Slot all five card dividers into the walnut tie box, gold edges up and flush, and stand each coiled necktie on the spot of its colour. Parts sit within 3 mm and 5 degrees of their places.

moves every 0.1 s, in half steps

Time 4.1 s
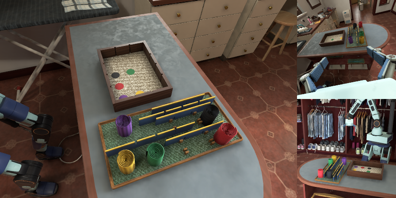C553 R404573281573551546553501415138e339470303

hold
B504498502
B515493508
B529486516
B541481523
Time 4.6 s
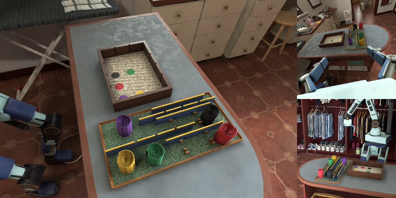C553 R414573280572550548556500417138e346470301

B548478527
B548478527
B545479525
B536483520
B524489514
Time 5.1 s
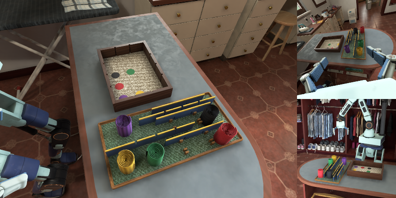C553 R444573280566551555563501423138e374470294

hold
hold
hold
hold
hold
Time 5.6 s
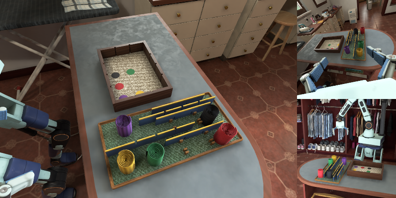C553 R445573280566551555564501423138e377470294

hold
R515512507497504504500
R535528517494508507460
R554542527492510509460
R565552532491512513460
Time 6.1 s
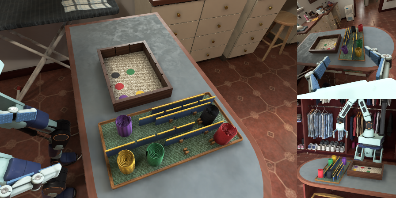C553 R454580284567556549559501419120e379470295

R573558533491516514460
R572560535489516514460
R570558535489516514460
R572558537489516514460
R574560536490516516460
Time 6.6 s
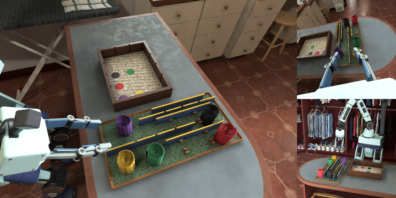C553 R474596294564569534547501412048e390473296

R574560536490518516460
R571556533491516514473
R565554532491514513500
R556548526494512509500
R543538519496508507500
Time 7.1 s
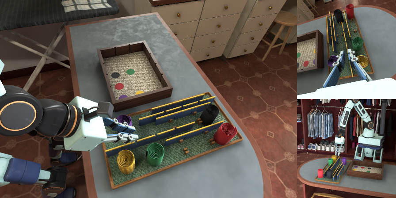C553 R492611303558578523536500407014e406480296

R525524509
R511510504e511508496
R504502501e503504496
R502500498e500502498
hold
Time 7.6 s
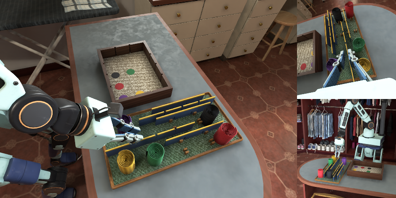C553 R494614304558579521535500406014e410483295

R502500500500502500500
hold
hold
hold
R515510505
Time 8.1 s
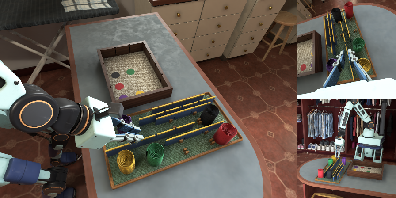C553 R495614304558579521534500406014e410483296

R531522510498500500500
R529536510
R517542506
R508542502
R502536500
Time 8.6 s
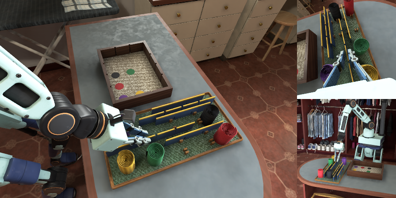C553 R500624306558579520534499406014e420490297

R498522500
hold
R500500500
hold
R500500500500500500486
hold
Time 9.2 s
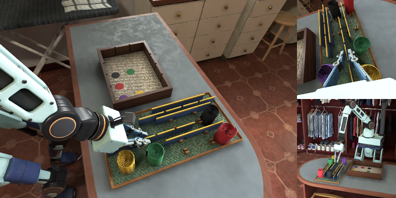C553 R500626306558579520534499406010e422491297

hold
hold
hold
hold
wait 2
R500478500
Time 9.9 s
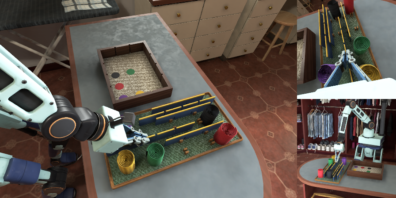C553 R500625306558579520534499406002e422491297

R500450500
R500424502
R501410504500502500500e429452489
R500412520500512502500
R498428538499520504500
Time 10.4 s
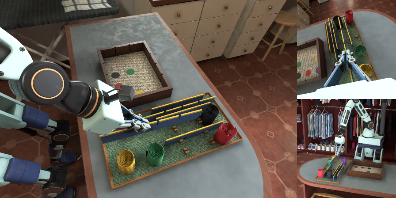C553 R500604309558580516528499404002e407480298

R500456551499522504500
R498480549499524504500
R496492550499524506500
R497492553499524504500
R497494546499524504500
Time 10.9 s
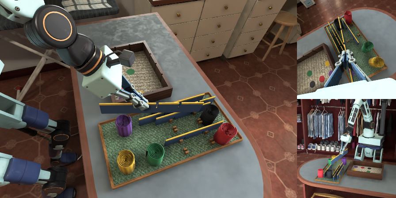C553 R499599323557582503505500400002e404473320

R497494546499524504500
R495494552499526504500
R497492556499528504500
R497494563499530504500
R496496569500532502500
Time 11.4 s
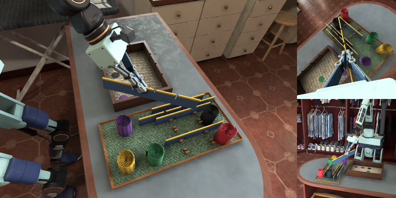C553 R498597338552584488478500402002e402473339

R496496571500534500500e496514569
R495498573500536500500e501518564
R495500573500534500500e507520557
R495500573500534500500e509524555
R495502573498534500500
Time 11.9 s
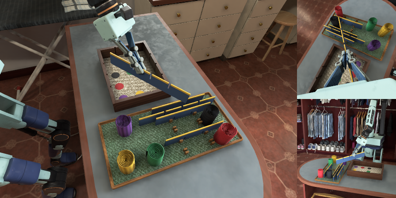C553 R496597359545585472447500415002e403478356

R496504571498534498500
R498506571499534496500
R495506573496534497500
R495508573496534497500
R495510573497534495500e532552541
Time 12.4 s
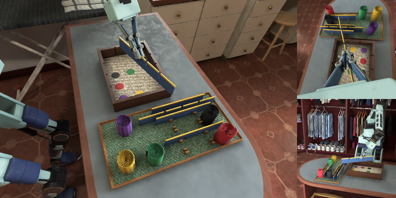C553 R495599379535583456422500438002e407490372

R495512573495534495500e542558533
R496512569495532497500e545566532
R494520568495532497500e546578532
R495530564495530497500e544588536
R497538542496522497500e533574527
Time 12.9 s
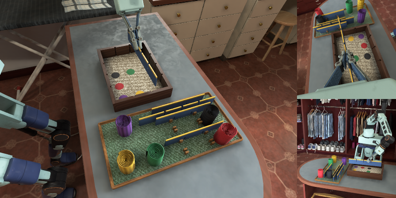C553 R493604397521579443407499464002e419510381

R498544520498510498500e526550512
R501532504e518524500
R502516500e507506497
hold
hold
hold
